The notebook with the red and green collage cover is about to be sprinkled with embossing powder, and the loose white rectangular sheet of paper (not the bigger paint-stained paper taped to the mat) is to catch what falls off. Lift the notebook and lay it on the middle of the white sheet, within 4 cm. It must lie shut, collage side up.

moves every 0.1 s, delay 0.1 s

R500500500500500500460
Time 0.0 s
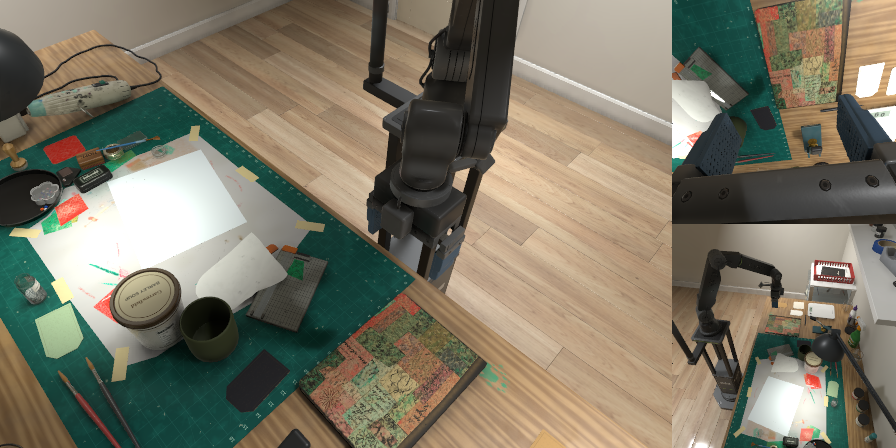C549 R525626350500600500570500428094

R500502500500499501460
R499505499500498502460
R499511498500496505500
R498518497500493508462
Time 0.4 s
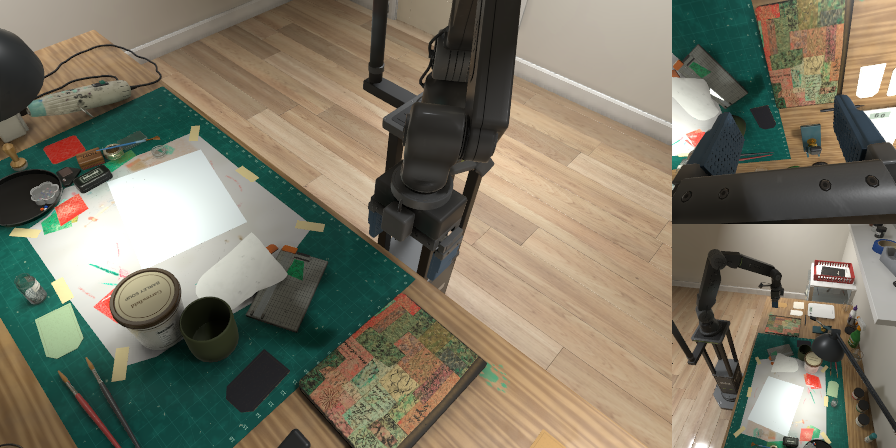C549 R524628350496600500572502430079

R499522497500490510500
R499522497500488512500
R499521497499487513500
R500518497499486512500
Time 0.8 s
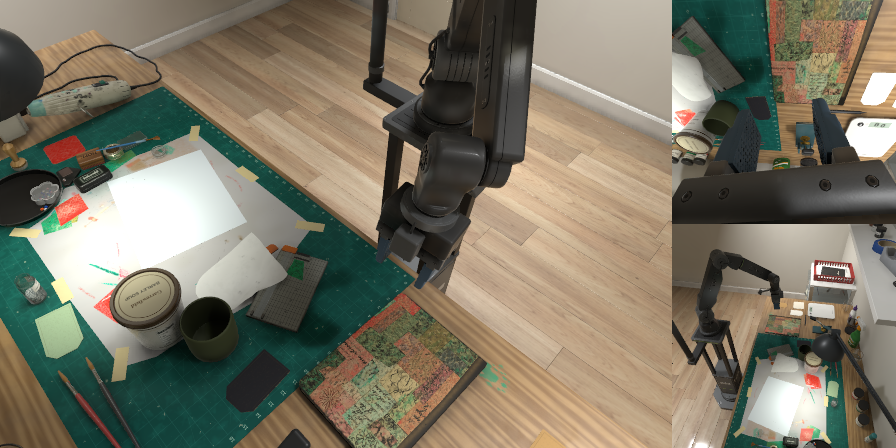C549 R524637349480598498581515443050

R502515497499486512500
R504512497499486512500
R505511497499485511500
R506510496499485510500
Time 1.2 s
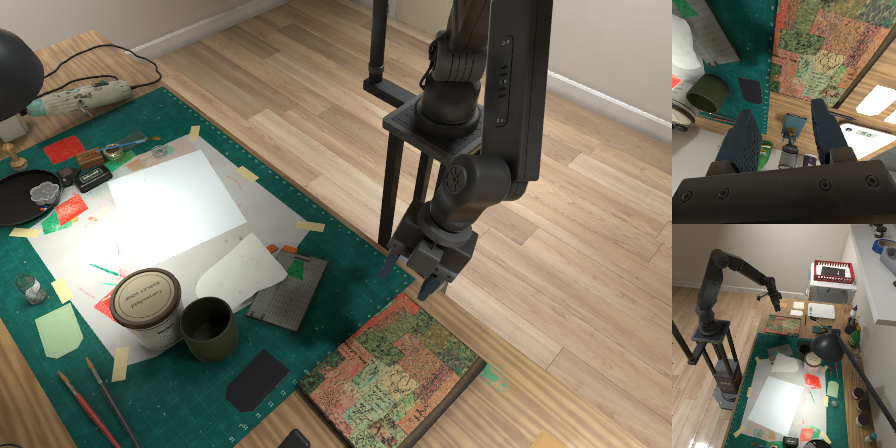C549 R525643347465593491587529461050

R507509496500485510500
R508507497500485510500
R509507497500484510500
R509507497500484509500
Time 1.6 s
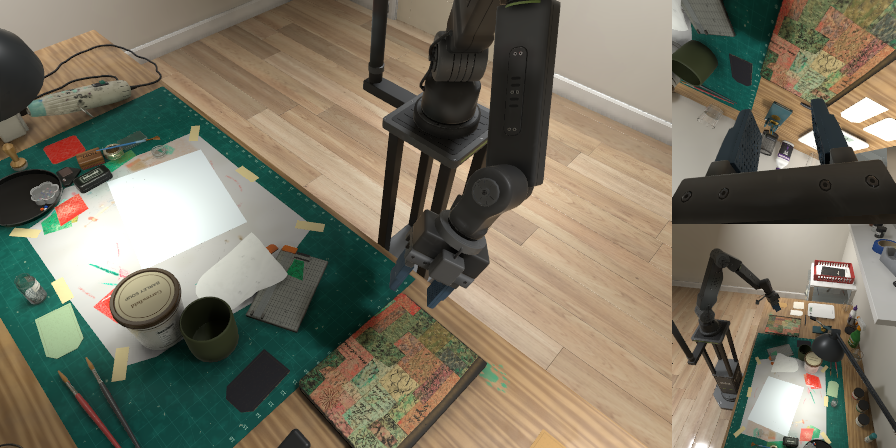C549 R528646346455587482589542481050

R509508497500484509500
R510508497501484509500
R510509497501484510500
R509511497501485510500
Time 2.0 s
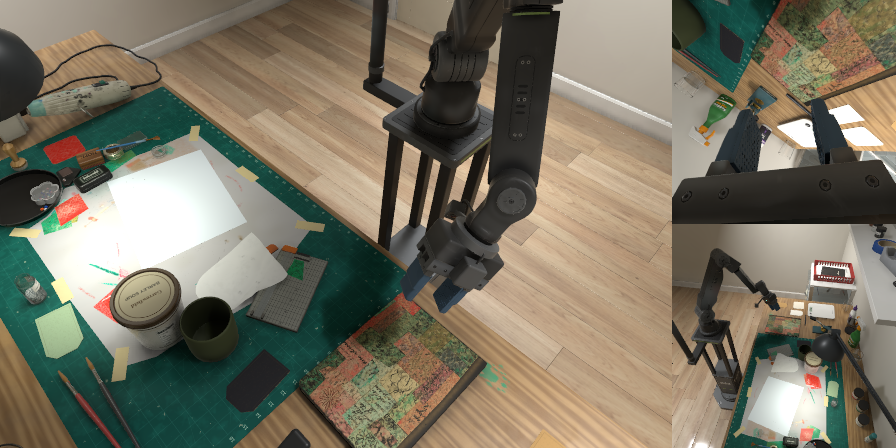C549 R533649344448581472584554502050

R508512497501485509500
R507513496502484509500
R506515496502484510500
R506517496501484510500
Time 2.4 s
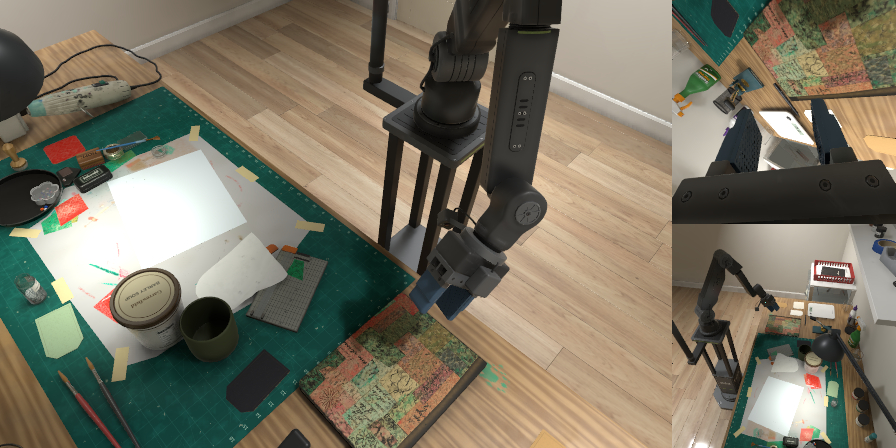C549 R536655343445574461573565521050

R505519496501484509500
R504522496502484509500
R504524496502484509500
R503526495501484508500
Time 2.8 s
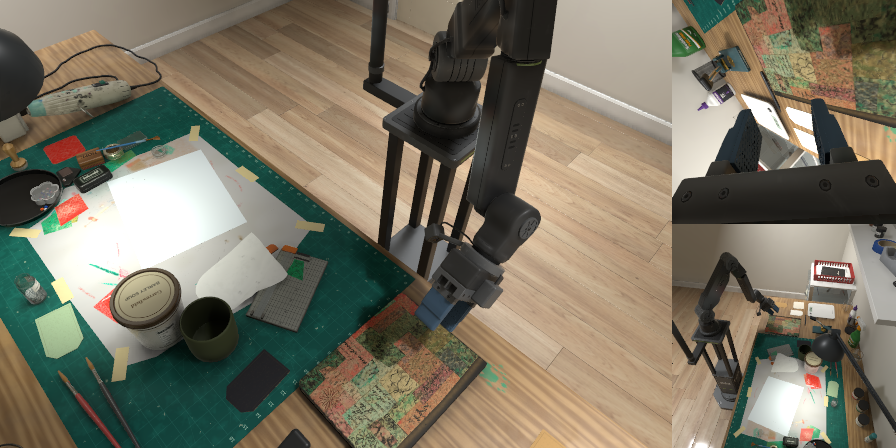C549 R538664341446568450557573538050

R502526496501486506500
R502524498501488505500
R502518499501491503500
R501512500501494502500
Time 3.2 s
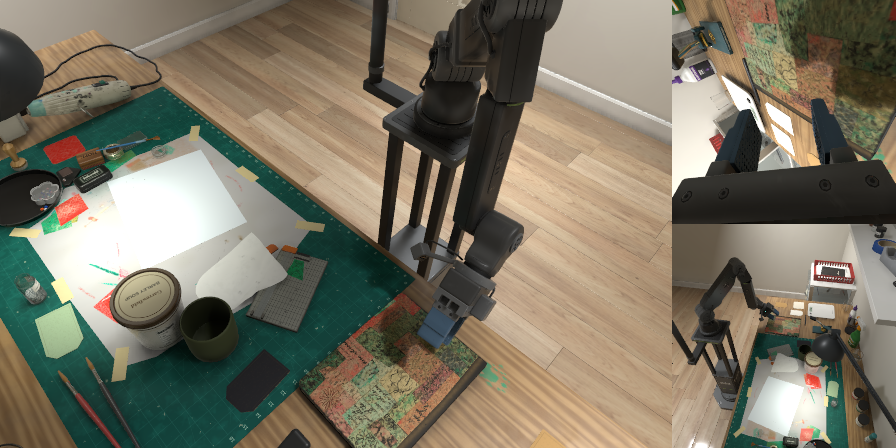C549 R538674340450565442543576548050

R500507500
hold
R500500500500499500500
hold
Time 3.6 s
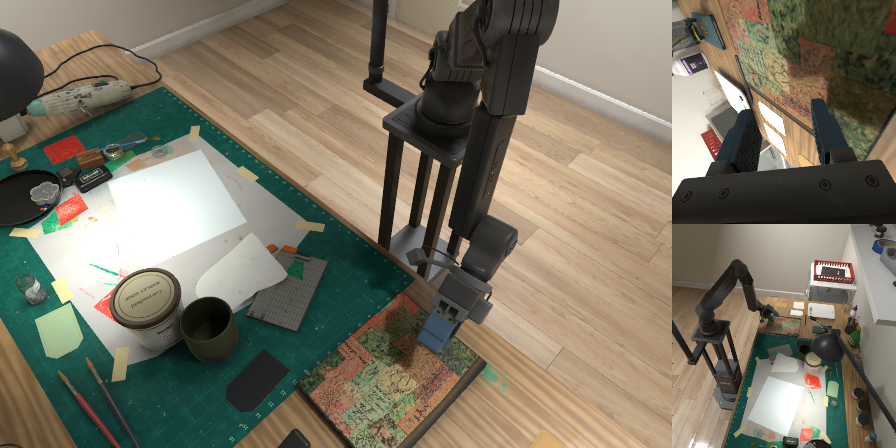C549 R539676340451564441541577549050

R500500500500500500500
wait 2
R500504500
R500511500
R500514500
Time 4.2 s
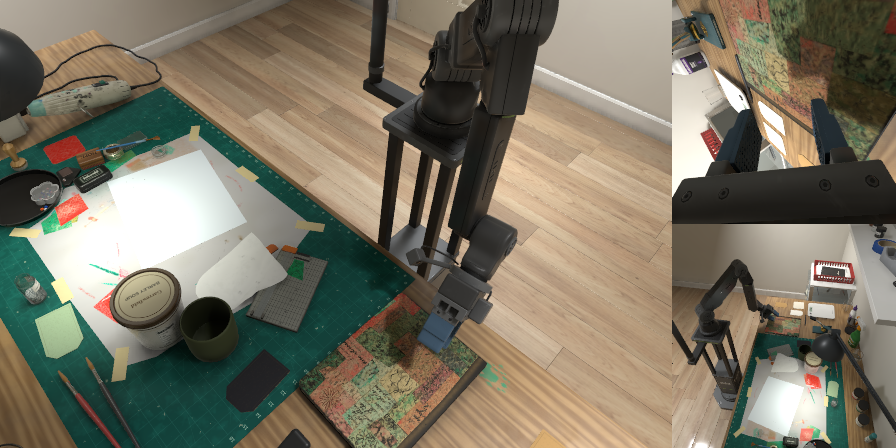C549 R539677340451564441541577549050

R500513500
R500510501
R502506501
R505504503
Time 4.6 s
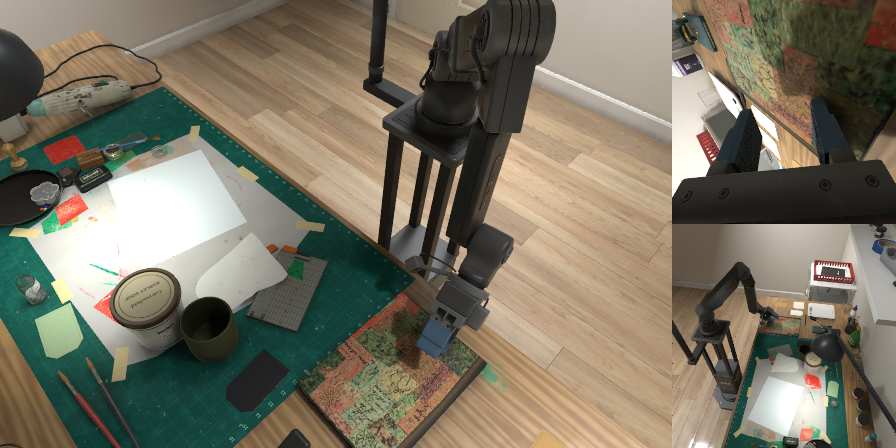C549 R539681340451564441541577549049

R510503505
R515503508
R519504511
R521503512
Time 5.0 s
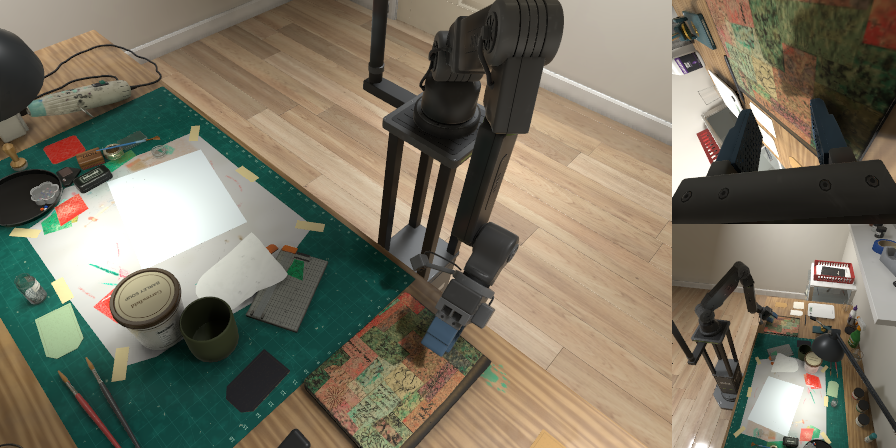C549 R543681342451563441541577549049

R522503512
R522503512
R522504513
R522504512
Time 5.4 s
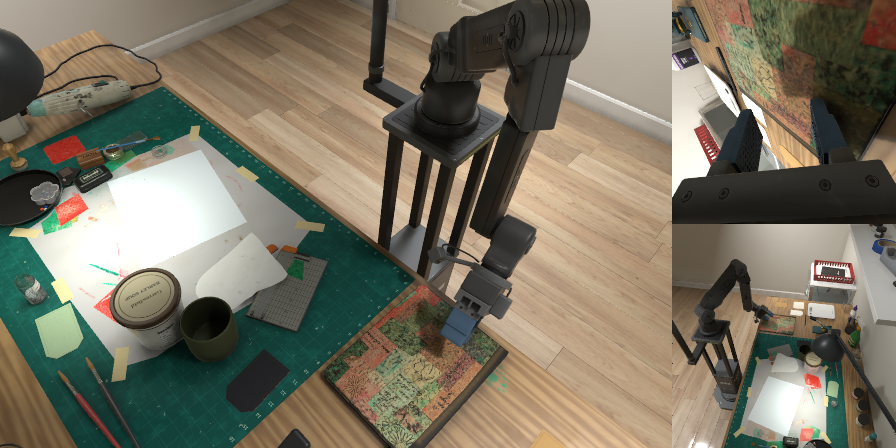C549 R551681346451563441541577549049

R521504512
R518503511
R516503510
R512500508502500499500
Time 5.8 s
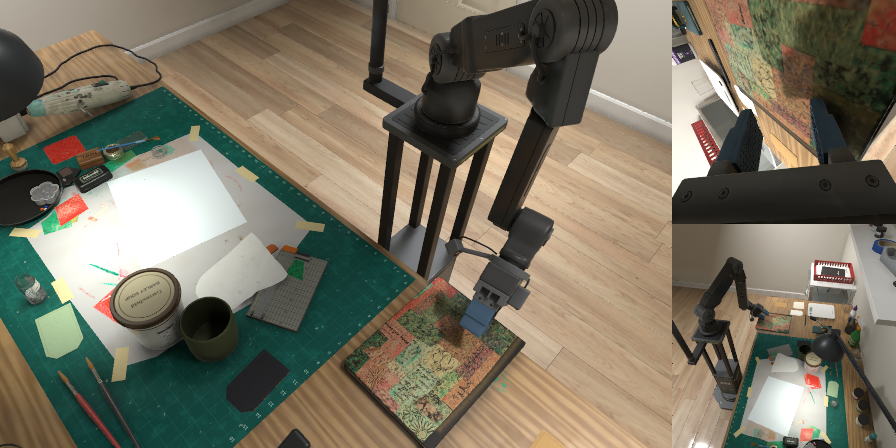C549 R559681350451563441541577549049

R509495507503499497500
R506493513504500494500
R506494524504502489500
R505501533504503487500
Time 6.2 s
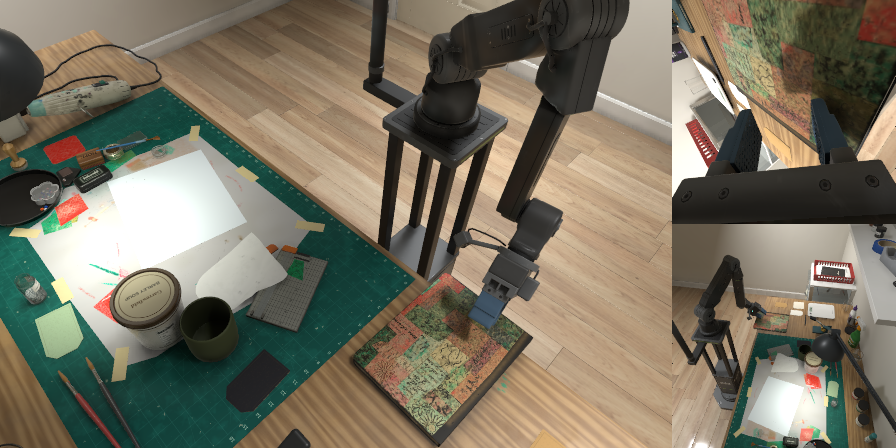C549 R562680355454569444545572552050

R504508535504503487500
R502515528504502490500
R499518518503501495500
R496517510502500498500
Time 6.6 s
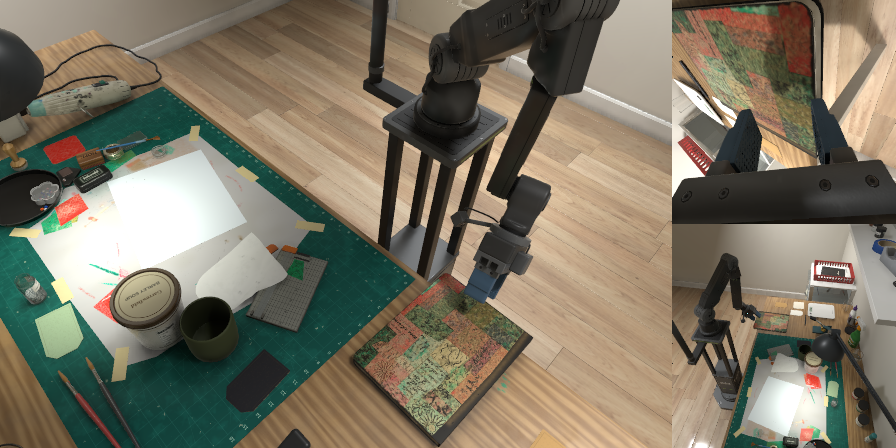C549 R564684368465578449558561553050

R495513506
R496507503
hold
hold
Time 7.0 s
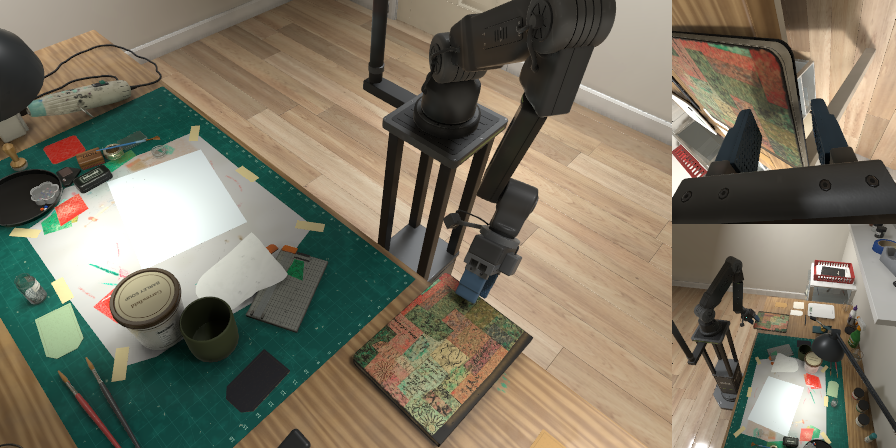C549 R562688370465579450559560554050

R500501499499500500500
R499504497495499503500
R497507494490497507500
R495507492487497510500
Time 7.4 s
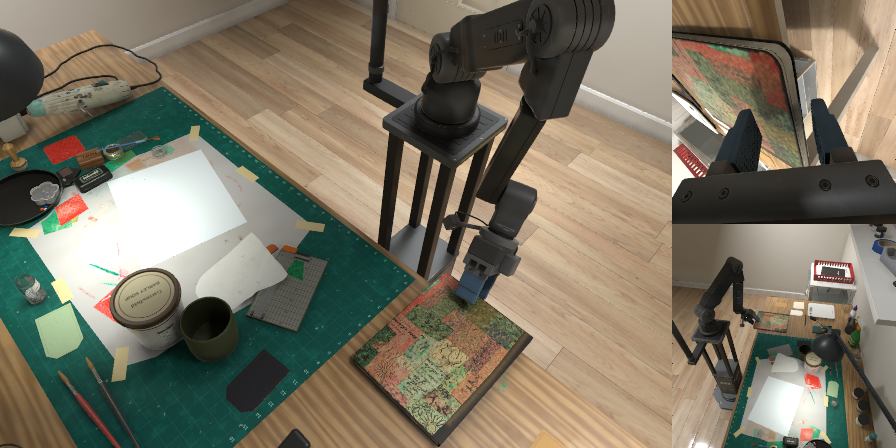C549 R562689369464576446556564552050

R494505491486497511500
R495502492487497511500
R497500494489498510500
R499499497493499506500
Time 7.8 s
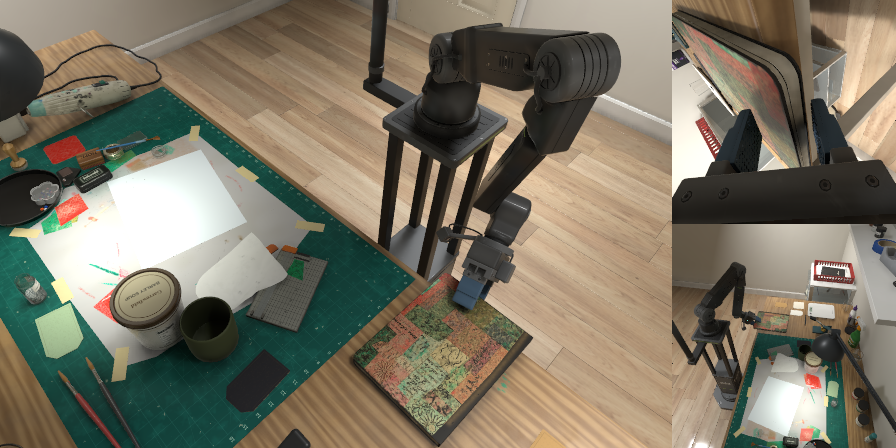C549 R560691366456558431543581540050

hold
R500500500
R500500500500500500460
R500500500500500500460
R500500500500500500460
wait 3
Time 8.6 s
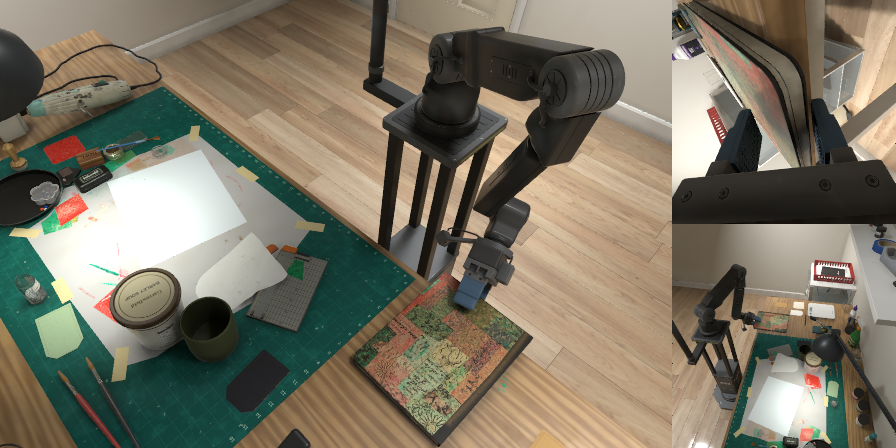C549 R560691365454553429540584537050

hold
R500500500500500500460
R500500500500500500490
R500501500501500499490
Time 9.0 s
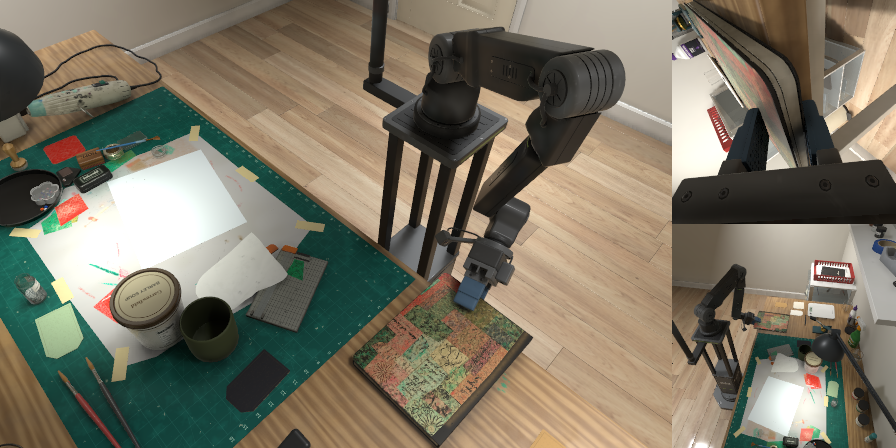C549 R560690365454552428539585536034

R500502500501500498490
R500502500501500498490
hold
R500501500502500497500
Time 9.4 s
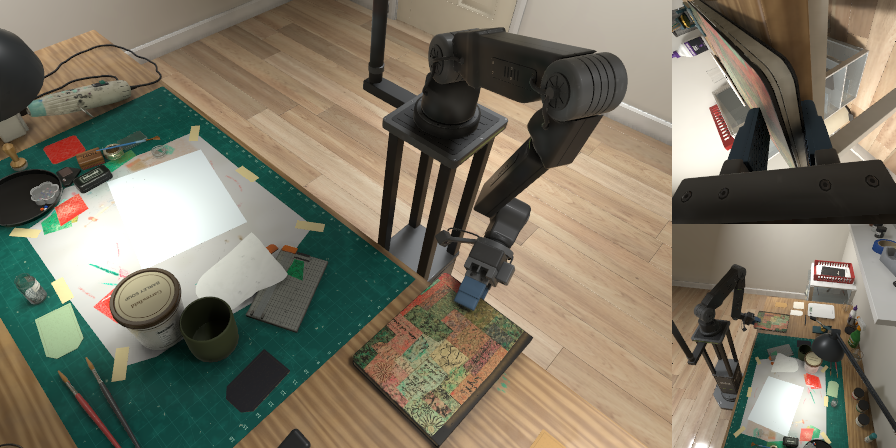C549 R560690365453550427537586535033

hold
hold
hold
R500496500
R499491500
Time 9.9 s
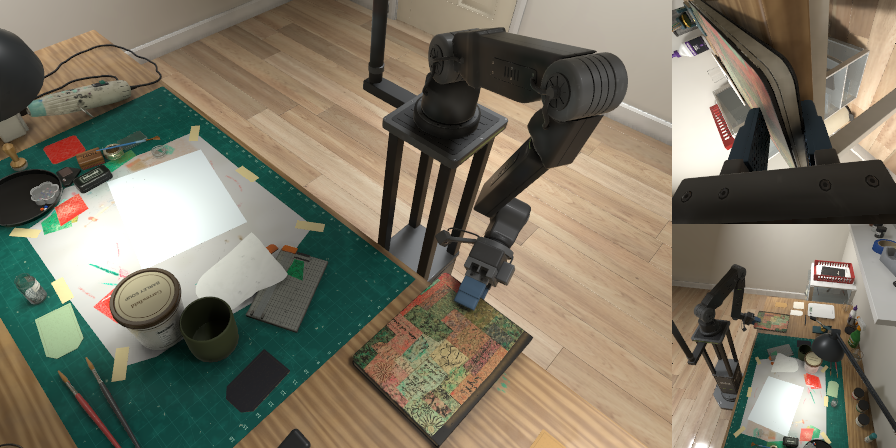C549 R560690365453551428538586535033

R498485498500500499500
R495481495497500502500
R490477490494500506490
R484476485491500509471
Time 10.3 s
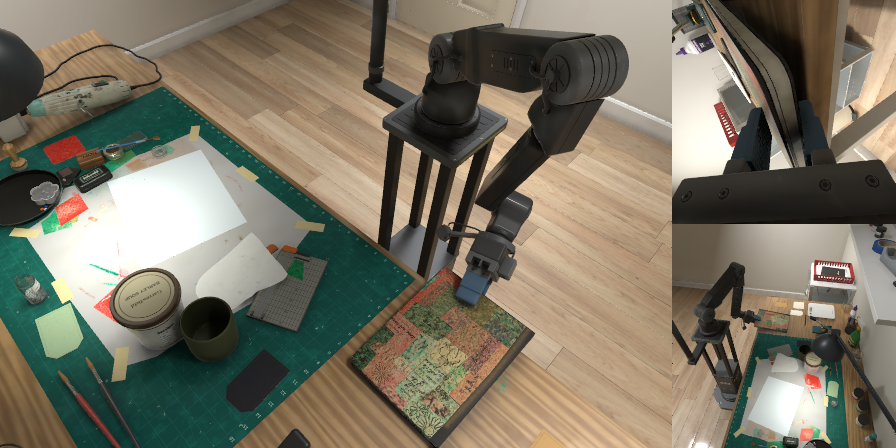C549 R558683364452547426535588533027

R480475481489500511500
R479477480489500512500
R487486487493500507500
R495496496497500502500
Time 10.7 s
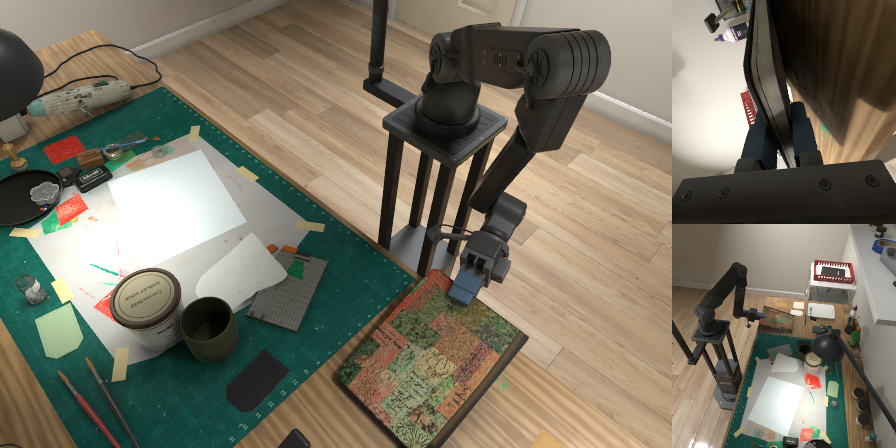C549 R550674357446527421520596520015

hold
hold
R500500500500500500500
hold
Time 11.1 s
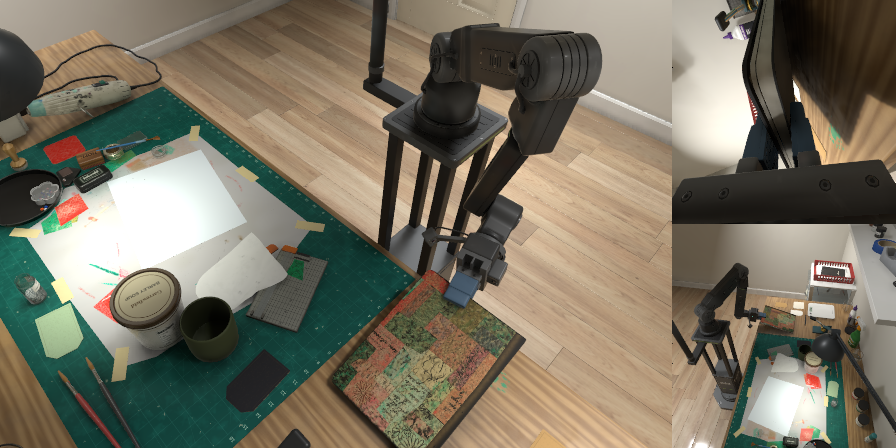C549 R550674356446528420520596519015

hold
hold
hold
R494494497496501504500
R489489494492502508500
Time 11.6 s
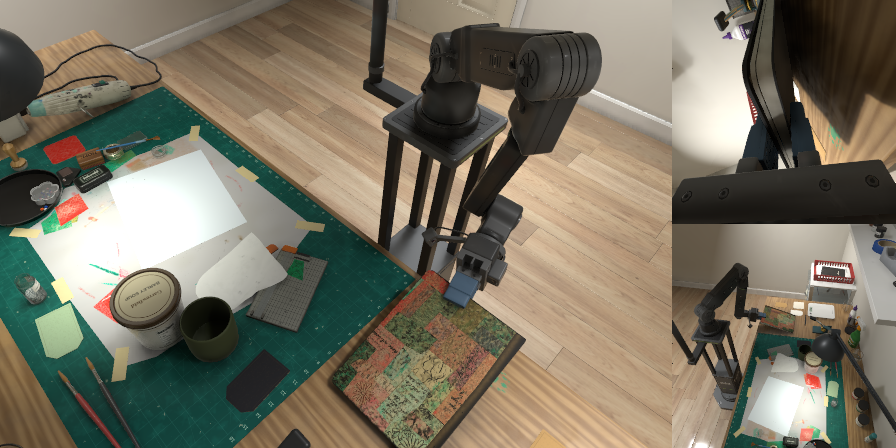C549 R549673356445526420519596518015

R487486493490503510500
R489488494491502509500
R493492497494501506500
hold
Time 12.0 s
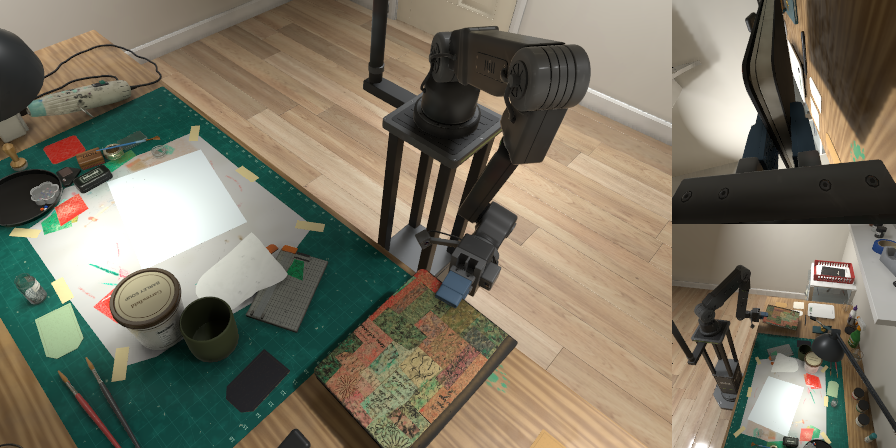C549 R544669354441511420508599507015

hold
R501499500498500501500
hold
hold
R498498501498502502500
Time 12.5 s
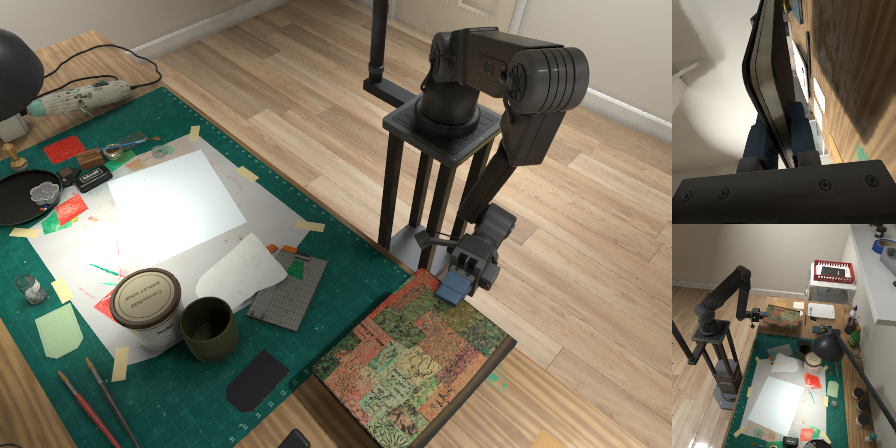C549 R544669354441510420508599507015

R496496503498505502500
R492493508498509502500
R487490513497512503500
R483487517497515504500
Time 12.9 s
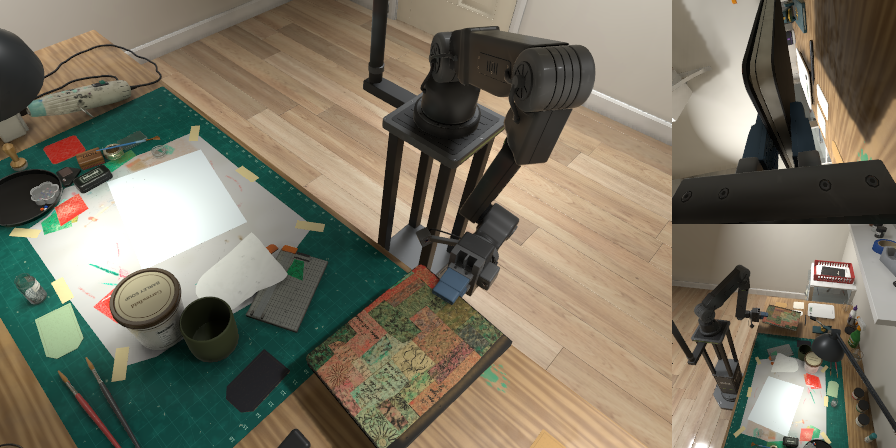C549 R542667356433508426507600505015

R481487520497517503500
R479488522497518503500
R479489523498518503500
R478489524498518503500
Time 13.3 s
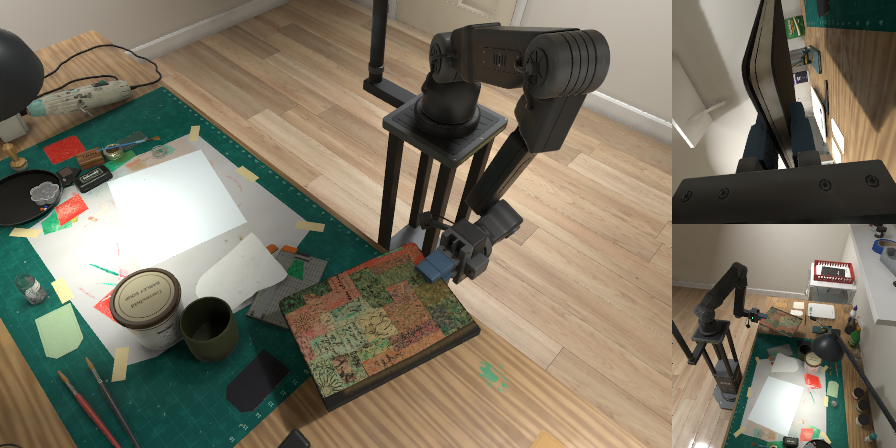C549 R533662365416504445504600501015

R478490524498518503500
R477492523499519503500
R477493523500519502500
R475494523499519502500
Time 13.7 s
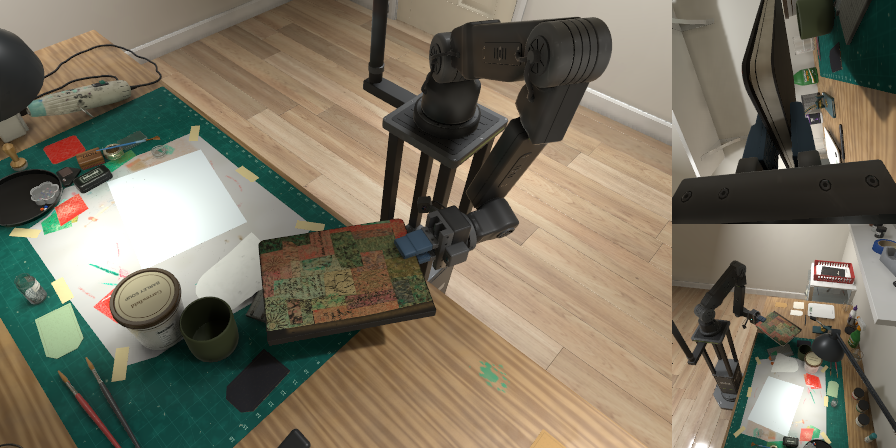C549 R524659375404502471502600499015

R474495523499518501500
R472497522499518501500
R471498521500518501500
R470499521500519502500
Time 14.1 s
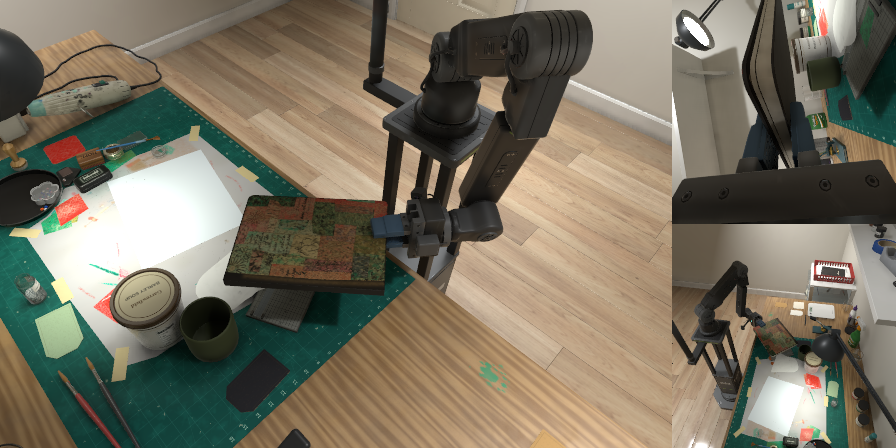C549 R513657385400502498502600498015

R469499521500519502500
R467499521500519501500
R465499521500519501500
R463499520500518501500
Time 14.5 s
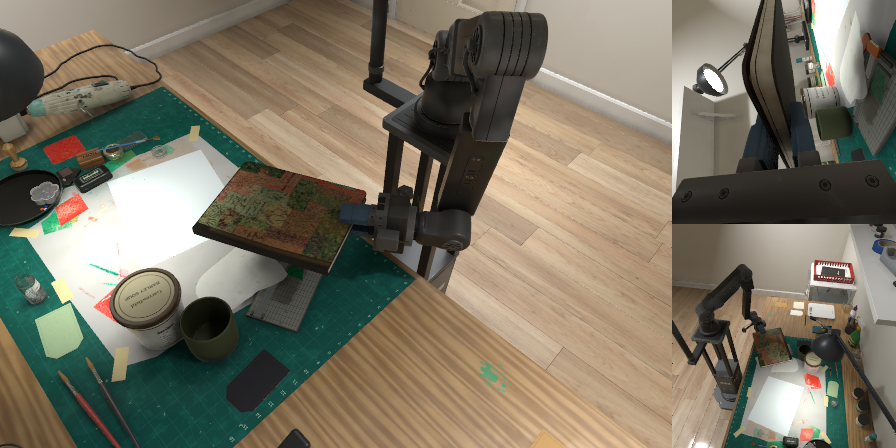C549 R499657394403502526502600497015

R461499520500518501500
R457499521500518501500
R454499521501518501500
R451499520501517501500
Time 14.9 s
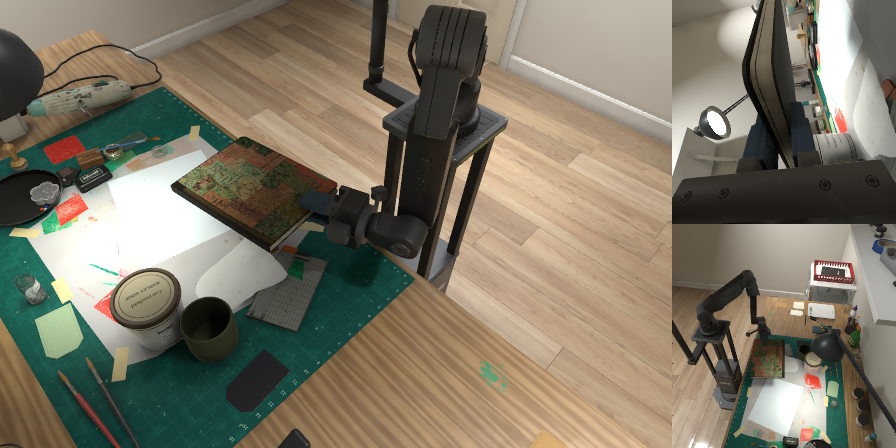C549 R482657403414503551502600496015

R450499518500514501500
R448500517499510501500
R448501516499507500500
R448506514497504498500
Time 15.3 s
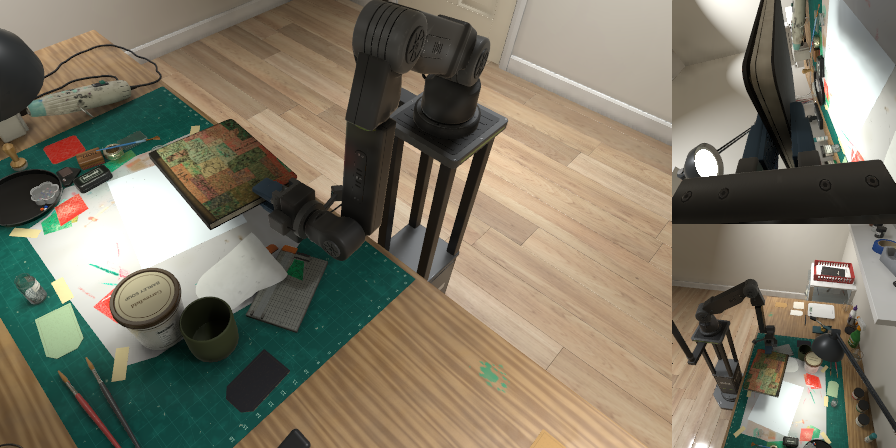C549 R460657411426505567502600495015

R448512511495501497500
R451518509494499496500
R456523507493499496500
R467525503494499496500
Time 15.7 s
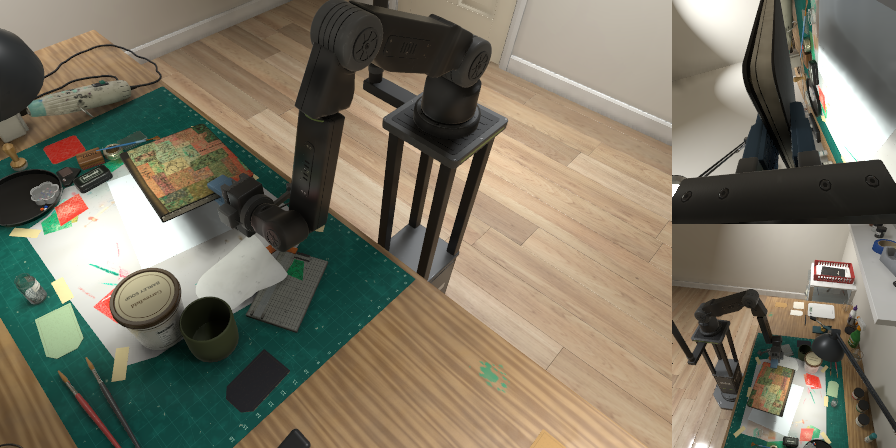C549 R440663416428516568508599486015

R479523500496499497500
R490519498
R497515498
R500511498
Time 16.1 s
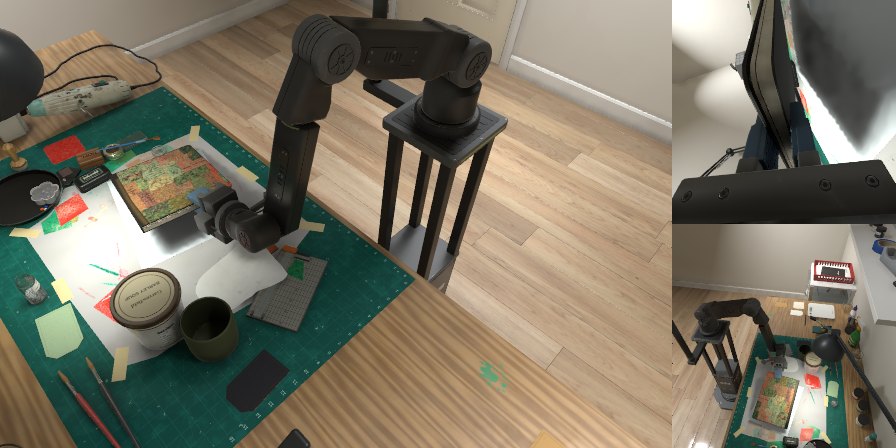C549 R432673417429523566513597480015

R500506498500500501500
R500502499501500501500
hold
R500500500501500501500
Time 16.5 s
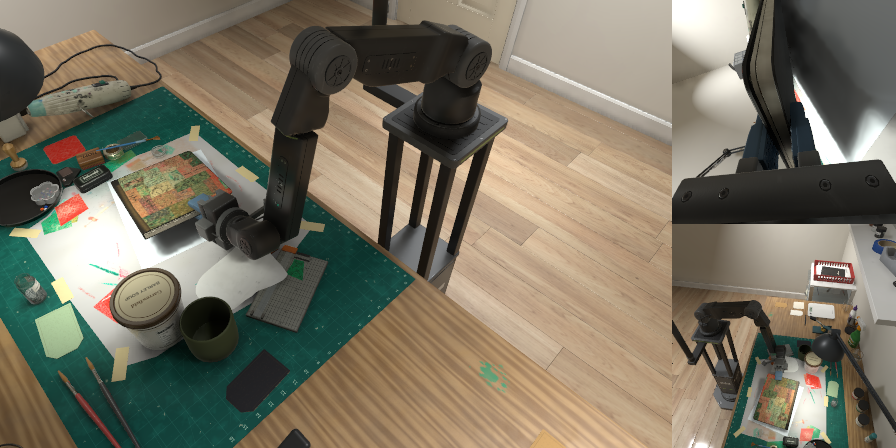C549 R432676417428523566512597480015

hold
hold
R500499499501500501500
hold
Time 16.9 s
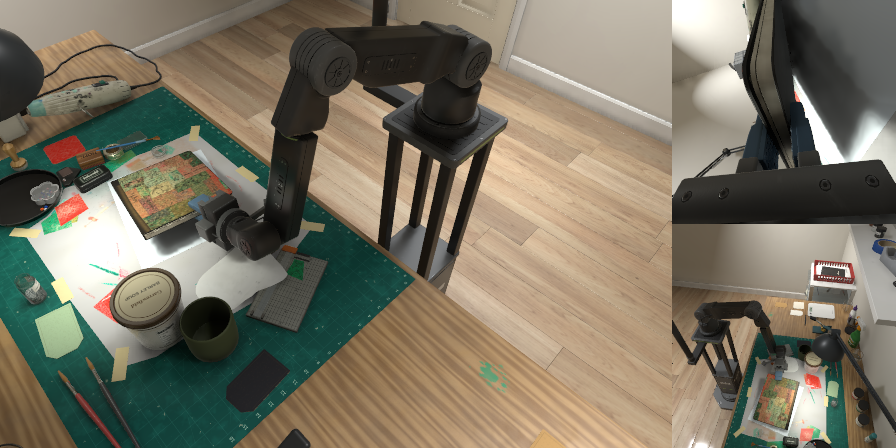C549 R432676417428522566512597481015

hold
hold
hold
hold
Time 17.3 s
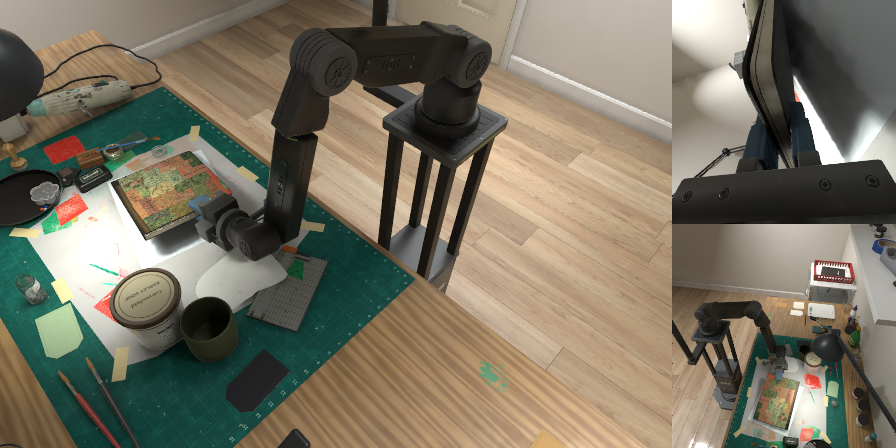C549 R432676416429522566513597481015

hold
R500499500501500500535
hold
hold
hold
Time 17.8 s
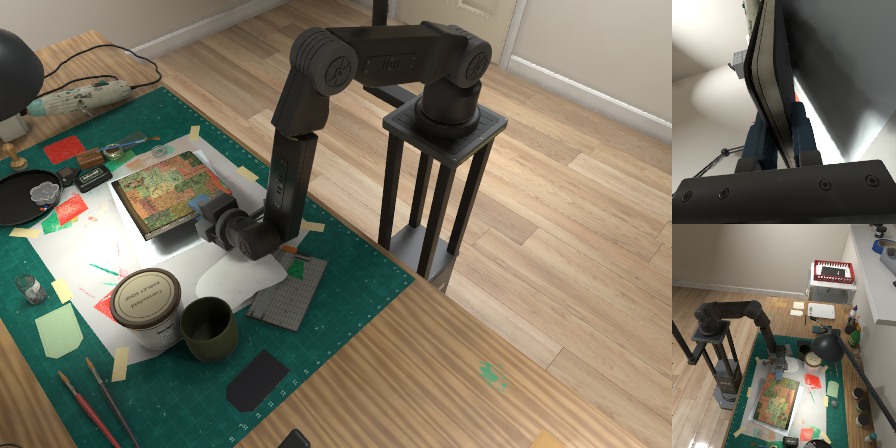C549 R432675416429522566513597481026

hold
hold
hold
R500500500
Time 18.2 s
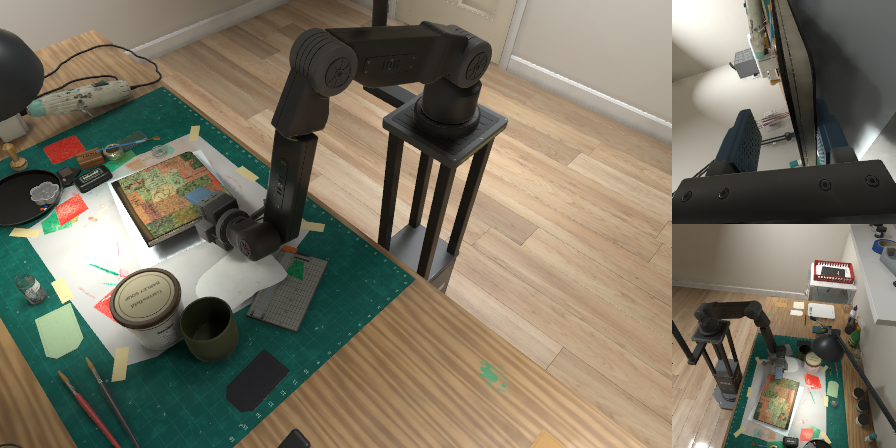C549 R432675416429522566513597482050

R500502500498500498500
R499506500494500493500
R499510500490499487500
R500512500488499485500
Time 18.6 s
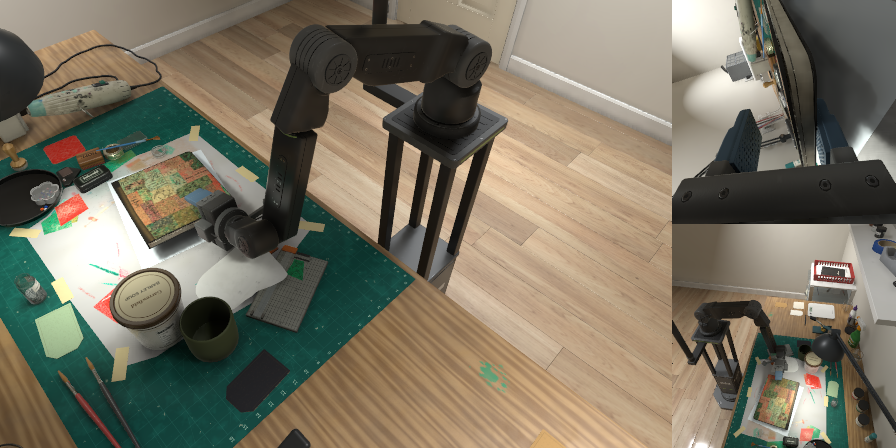C549 R431678416431534564522594474050

R502513499489499485500
R503511497489499485500
R506508494490500487500
R508504492494500492500
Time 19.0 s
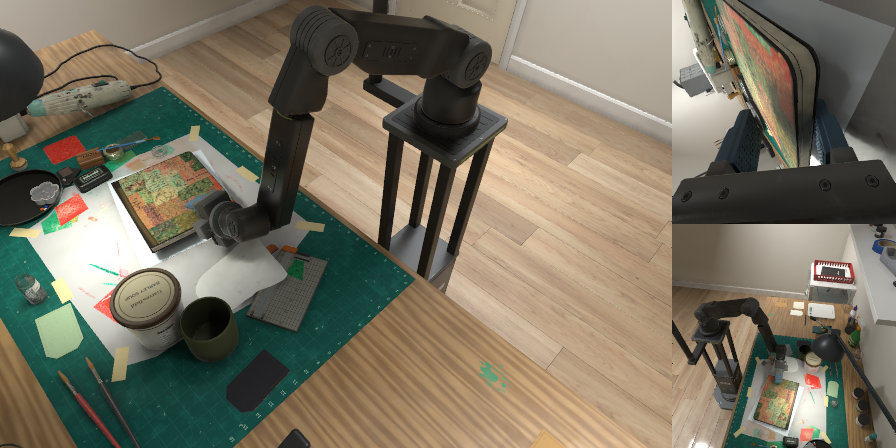C549 R433683415440557556540582460050

R510501491
R510499491
R511496490500500500540
R512489488500500500540
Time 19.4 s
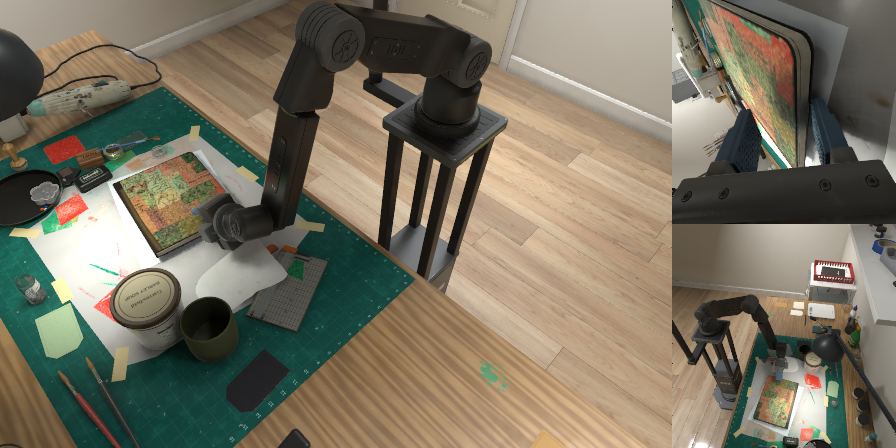C549 R437682411441559555543581459050

R513480488500500500540
R513469489500500500540
R512464490
R509465492
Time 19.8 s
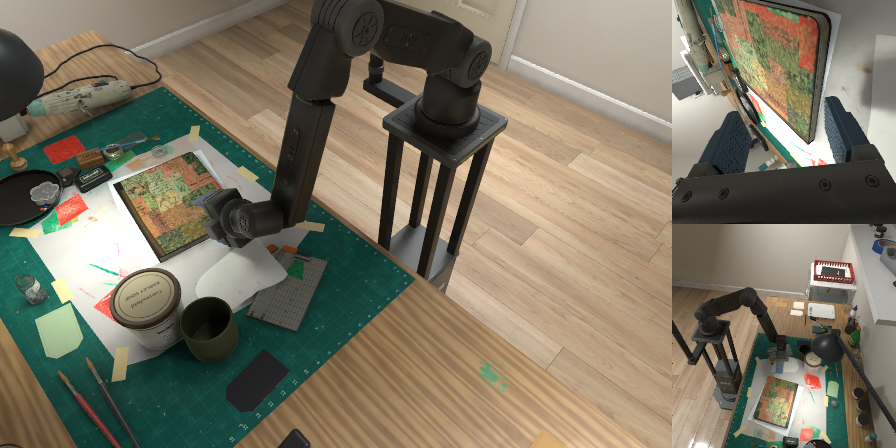C549 R442671406441559555543581459081

R506474495
R503486497
hold
hold
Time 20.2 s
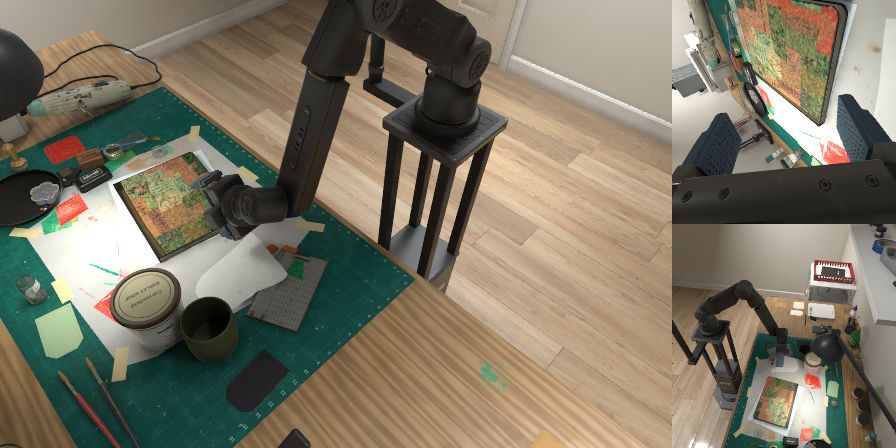C549 R444664405441559555543581459094

hold
hold
hold
hold
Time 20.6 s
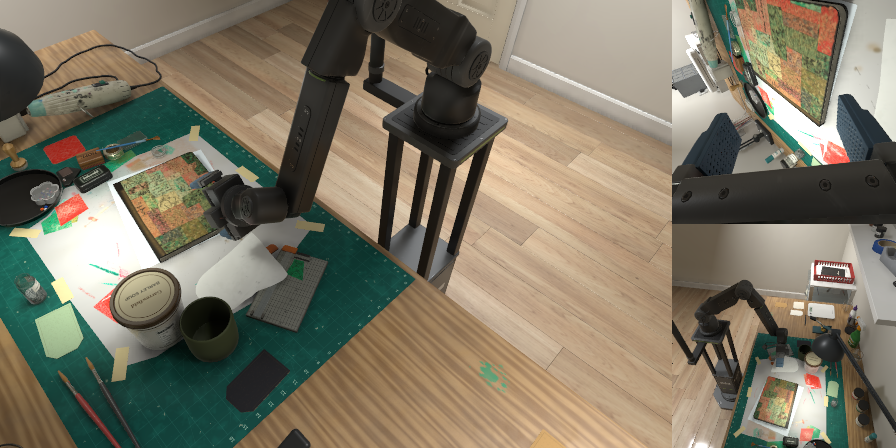C549 R444664405441559555543581459094

hold
hold
hold
hold
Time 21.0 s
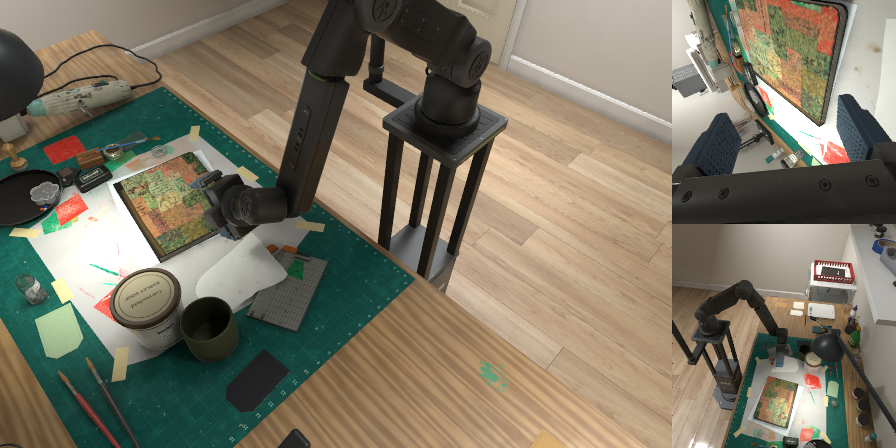C549 R444664405441559555543581459094

hold
hold
hold
hold
